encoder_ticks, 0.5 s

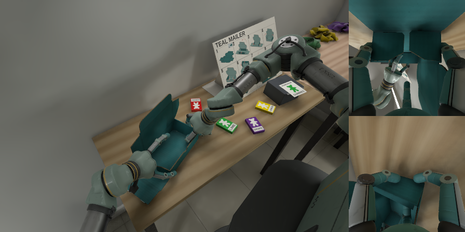R joints 92 36 -113 117 -148 75 91, 524 -138 14, 43 8 -90, -86 34 -38, 32, tips 0 -24 133, 21 12 133, -21 12 133. L joints 60 42 -70 103 -97 51 71, 515 38 62, 15 -81 -57, 80 44 -41, 139, tips 0 78 147, 68 -40 147, -65 -38 148. Torso joints 366. Base. Camera 200 252 675, 49 -46 -74, -71 -70 -4
3095,2459,760,3377,367,2901,3081,32,0,-24,133,21,12,133,-21,12,133,2730,2531,1252,3218,943,2634,2861,139,0,78,147,68,-40,147,-65,-38,148,366,0,0,2048

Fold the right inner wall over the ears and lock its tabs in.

3098,2458,761,3386,363,2915,3092,32,0,-24,133,21,12,133,-20,13,132,2730,2532,1252,3218,943,2634,2862,132,0,74,148,65,-37,148,-64,-37,148,366,0,0,2048
